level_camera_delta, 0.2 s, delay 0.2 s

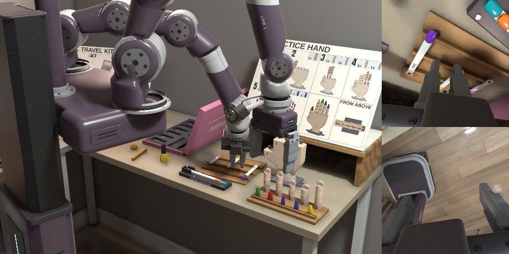R 182 482 1017, 0 100 0, 61 0 -80, 94. L 143 666 1383, 6 93 36, -98 -1 19, 18. Base. Camera 1494, 0 37 93, 100 1 0

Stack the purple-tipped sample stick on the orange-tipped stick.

R500500500 L543503501508540497500 B500500500
